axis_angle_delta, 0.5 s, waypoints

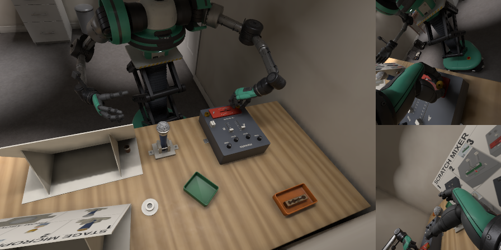R 393 -300 212, 45 88 16, 89 -46 0, 96, tips 15 -12 123, 21 106 124, 4 106 125, -13 107 122, -28 104 102. L 517 210 101, 2 -2 -100, 79 61 0, 17, tips 15 -32 124, 24 -64 126, 6 -64 126, -10 -43 56, -22 -42 51. Base. Camera 978 -385 744, -54 37 -76, 48 87 8

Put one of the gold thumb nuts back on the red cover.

right position: 0.0 0.1 0.0; rotation: -0.58 -0.66 0.48 0.1
left position: -0.1 0.2 0.0; rotation: 0.07 0.07 -0.99 9.8; gripper: 2.5; thumb: 0.1 0.5 0.0; index: 0.0 -0.6 0.0; middle: 0.0 -0.5 0.0; ring: 0.0 0.1 0.0; little: 0.0 0.0 0.0
base: 0.0 0.0 0.0
